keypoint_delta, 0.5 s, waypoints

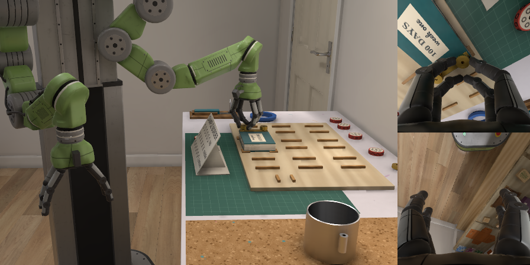R -285 460 907, 0 100 0, 88 0 47, 126, tips 18 -74 147, 18 74 147, -18 74 147, -18 -74 147. L 165 429 1420, 0 100 0, -81 0 59, 19, tips 19 15 146, 18 -19 147, -18 -8 143, -18 7 143. Base. Camera 490, 0 31 95, 100 0 0

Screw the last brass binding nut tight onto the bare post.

R499500500501500500501500500 L508500486535500500464500498t500493497i500512495m500500499r500500499 B500500500
